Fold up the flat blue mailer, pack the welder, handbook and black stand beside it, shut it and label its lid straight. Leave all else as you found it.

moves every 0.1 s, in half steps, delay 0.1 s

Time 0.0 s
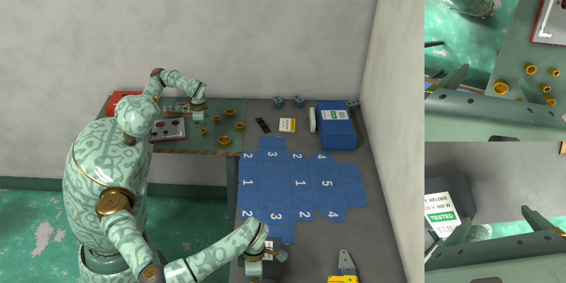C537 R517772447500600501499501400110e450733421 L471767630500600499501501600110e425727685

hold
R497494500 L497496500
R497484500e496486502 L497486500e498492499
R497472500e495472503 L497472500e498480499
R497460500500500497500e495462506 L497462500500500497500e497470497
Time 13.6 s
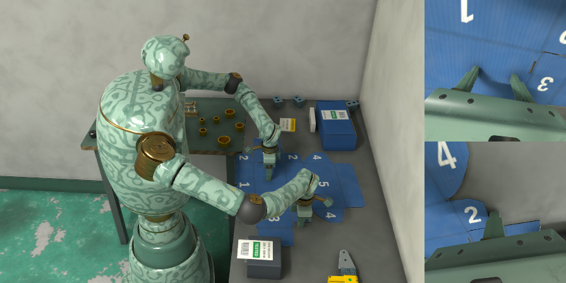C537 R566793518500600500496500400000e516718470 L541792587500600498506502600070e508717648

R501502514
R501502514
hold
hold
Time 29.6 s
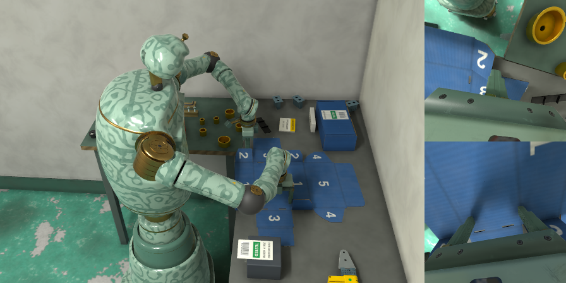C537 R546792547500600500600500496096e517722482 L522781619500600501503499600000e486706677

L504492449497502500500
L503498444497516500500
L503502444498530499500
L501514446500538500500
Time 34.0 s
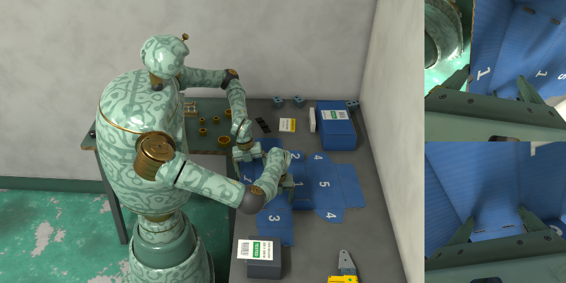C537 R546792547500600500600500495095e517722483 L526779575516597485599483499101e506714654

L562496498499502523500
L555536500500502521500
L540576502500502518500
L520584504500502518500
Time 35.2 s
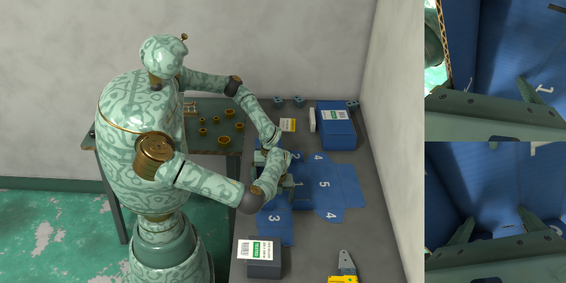C537 R546792547500600500600500495095e517722483 L538791575495599484600505496100e509719645

L500532500
hold
hold
R497492497
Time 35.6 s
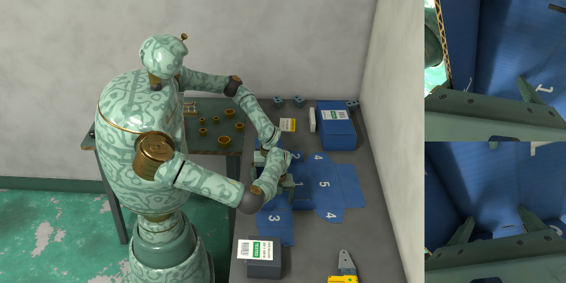C537 R546792547500600500600500496096e517722483 L538791575495599484600504496100e508719645

R501454496499502502495
R521416494500516500500
R534406487500532500495
R562430477500540500500
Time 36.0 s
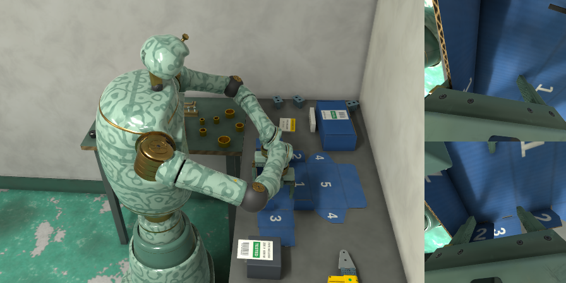C537 R549779545500600500599500485085e520714480 L539792575496599484600503496101e509719645

R587460466500542500495
R603484459500540500500
R602494461500546500495
R567500473500570500500
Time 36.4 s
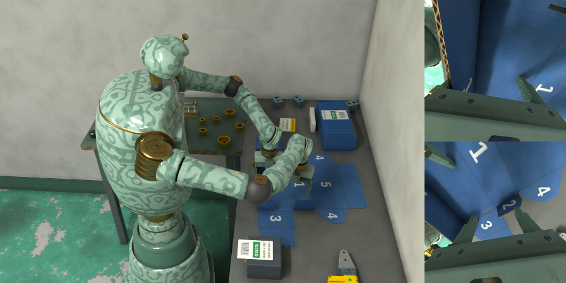C537 R569773537500600500587500450075e522709482 L539792575496599484600503496100e509719645

R528504489498598499495
R506504500498614499500
R504506501500608500495
R520520496500584500500
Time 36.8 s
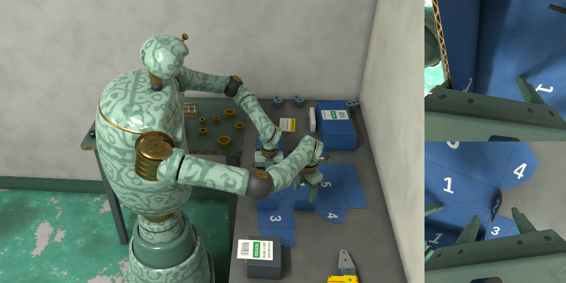C537 R570773536500600500536500407065e522707483 L539792575496599484600503496100e509719645

R531540492500558500495
R525568498500544500500
R510584506500536500495
R505560507500522500500
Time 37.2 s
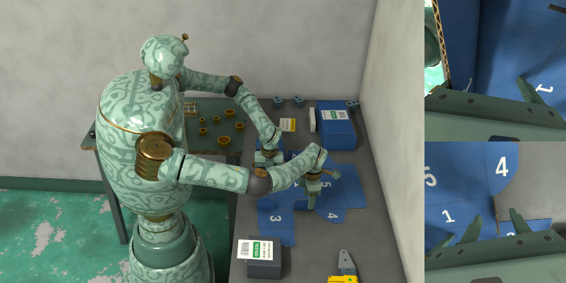C537 R574786536500600500497500400055e522712490 L539792575496599484600503496101e509719645

R503526503500508500495
hold
R503502500500500500495
hold
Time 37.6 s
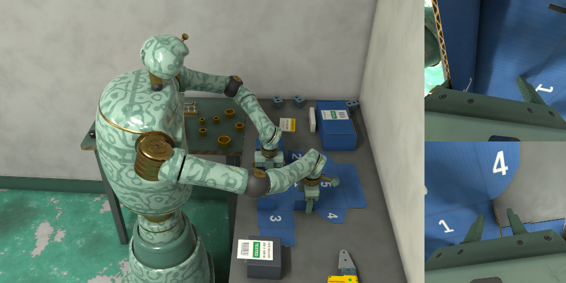C537 R574787536500600500495500400045e521714491 L539792575496599484600503496100e509719645

R504502501500500500495
hold
R503504500500498500495
R503504500
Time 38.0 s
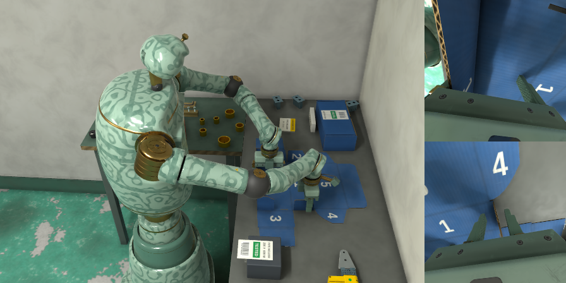C537 R574787536500600500496500400035e521714491 L539792575496599484600503496100e509719645

R503504500500500500495
hold
R503502500499500502495
hold
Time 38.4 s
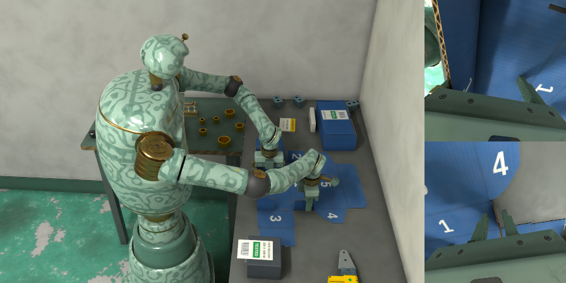C537 R574787536500600500496500400025e521714491 L539792575496599484600503496100e509719645

R504502501500500500495
hold
R503504500500500500495
hold
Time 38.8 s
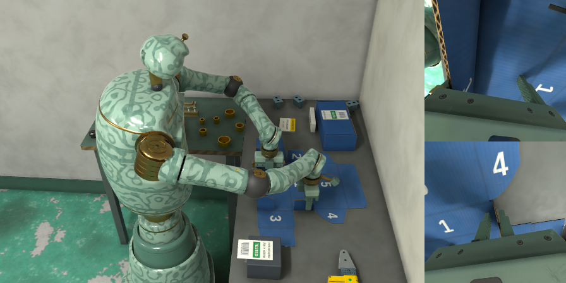C537 R574787536501600500496500400015e521714491 L539792575496599484600503496100e509719645

R503504500500500500495
hold
R503502500502500501497
hold
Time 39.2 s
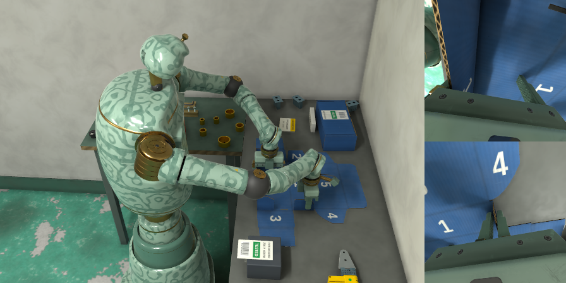C537 R574787536500600500496501400004e521714491 L539792575496599484600503496100e509719645

R504502501499500502497
hold
hold
hold
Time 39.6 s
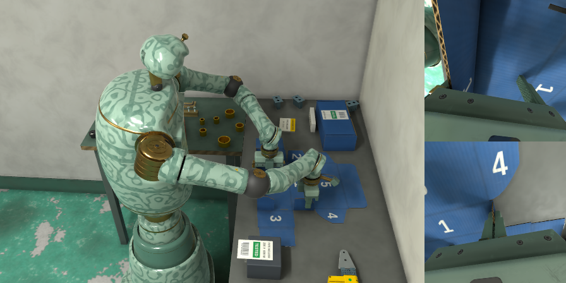C537 R574787536500600500495500400002e521714491 L539792575496599484600503496101e509719645

R496492502500500497500
R486482501499500492505
R475470502502498486500
R463462503501498480500
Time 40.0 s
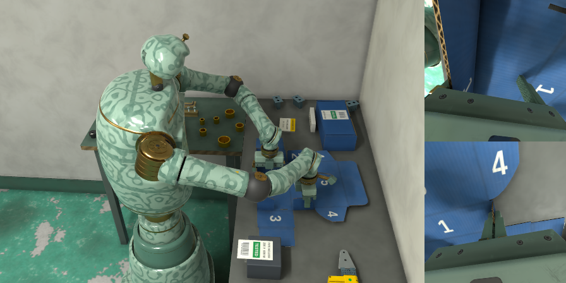C537 R571784536512599499494500400003e521712484 L539792575496599484600503496100e509719645

R455464504499498473505
R454470505499496470500
R455478506499496467500e495486459
R458484506499496465500e495492469
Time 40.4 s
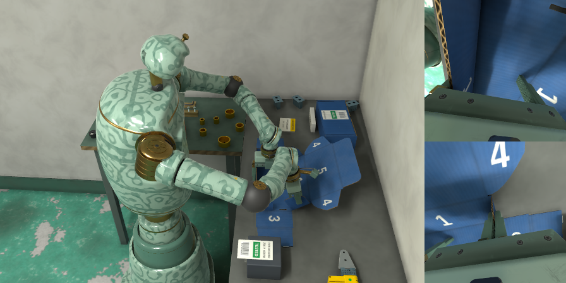C537 R563780536537593497494500400003e519710472 L539792574496599484600504496100e509719645

R459490507499496465500
R461496509499496465500
R461500509499494465500
R464506509499494465500
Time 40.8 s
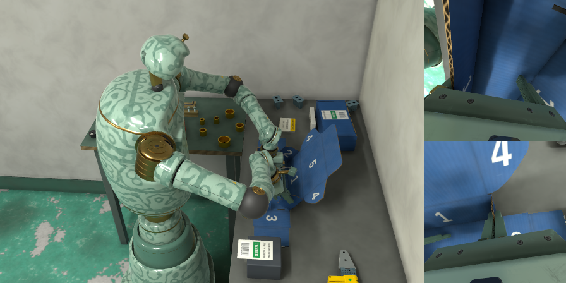C537 R557779536559581496494500400003e517713469 L539792575496599484600504496100e509719645

R468512510499496465500
R471516509497496466500
R477520509498496472500e487538512
R484522507500496479500
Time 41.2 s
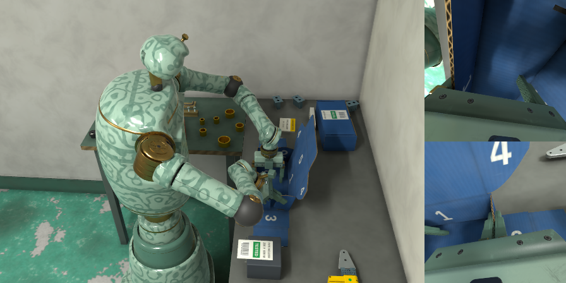C537 R552781536581559495494500400002e514722471 L539792575496599484600504496100e509719645

R491522508501496490500
hold
R498518506
hold
L496528505501500514503
L496512505501500514503
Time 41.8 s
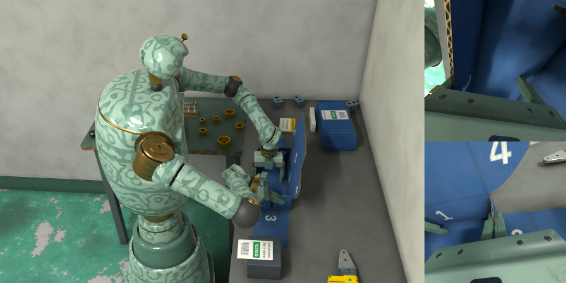C537 R552781536583556495494500400002e513724472 L539792575496599484600504496100e509719645

L497490503
L496452505502500504497
L495414506502500491500
L495396512508496488500
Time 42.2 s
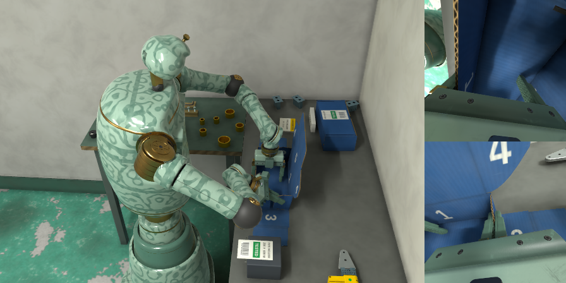C537 R552781537582557496495501400002e513724472 L538783576497599485600503496100e510714648

R497518500499498502500 L498404524511492493470
L501430545514484499500
L504454566514476502460
L502476581513468503460
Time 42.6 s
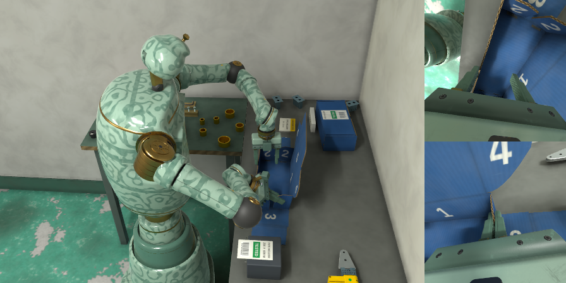C537 R552781537582557497495501400002e513724472 L538767584501600494600499506040e510702654

L503488589510464503460
L503498589507462501500
L504502585504460501500
L504502582502460501500
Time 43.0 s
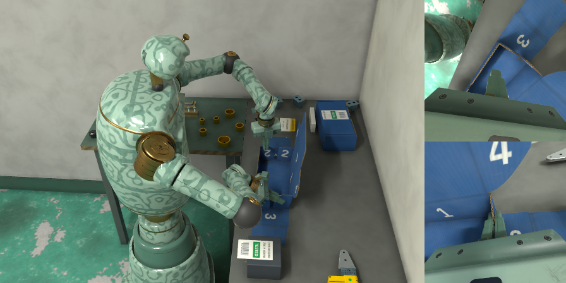C537 R552781537582557497495501400002e513724472 L539766602501600500594500533000e503698664

L505504580502460501500
L508508577500458500500
L508514570500458500500
L509522563500460500500
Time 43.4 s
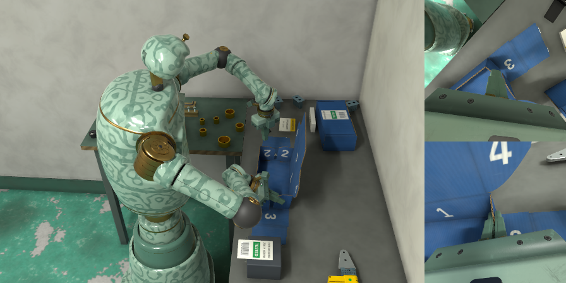C537 R552781537582557497495501400002e513724472 L540767617500600500582500557000e495697673

L509528557500462500500
L510530553500460500500
L511530552501460498500
L512530550501460498500
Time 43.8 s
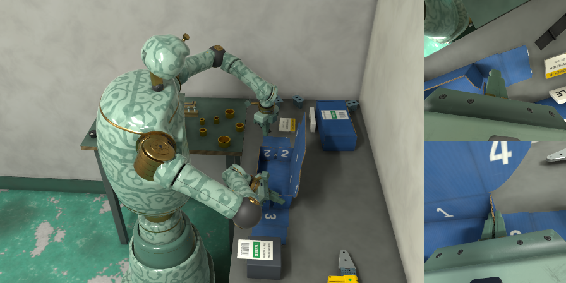C537 R552781537582557497496501400002e513724472 L543774630500600500560500580000e490699676

L511532552500460500500
L510532550500460500500
L510530550500460500500
L511530552501460498500
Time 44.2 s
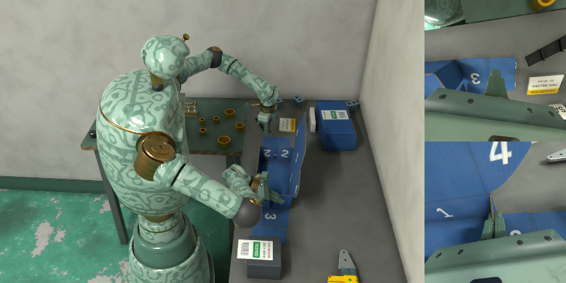C537 R552781537582557497496501400002e513724472 L545779639500600500538500593000e488701678

L512530550501462498500e496502502
L511530549500462500500
L511526543500466500500
L505518528500478500500
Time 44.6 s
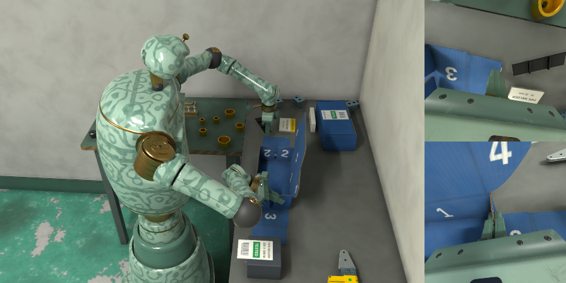C537 R552781537582557497496501400002e513724472 L547786650500600500508500600000e487702678

hold
L502500501
hold
L504502498
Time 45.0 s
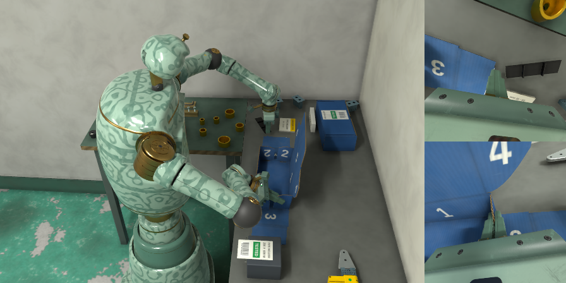C537 R552781537582557497496501400002e513724472 L548787652500600500504500600000e487703678

L516510500500504500500
L527518502500508500500
L534520503500510500500
L537520503500512500500
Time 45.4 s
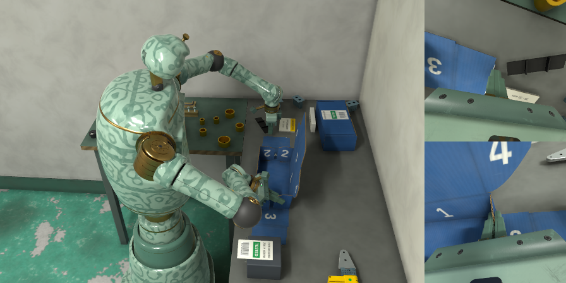C537 R552781537582557497496501400002e513724472 L553790652500600500509500600000e490705675

L536520504500512500500
L531520503501510498500
L520512496501506498500
L508506488
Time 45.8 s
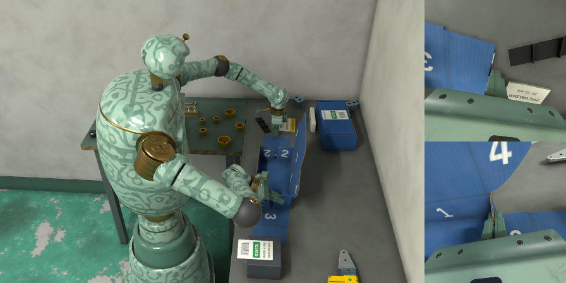C537 R552781537582557497496501400002e513724472 L558793652500600500515500599000e495708670

L502502486
L500502484
L500502487
hold
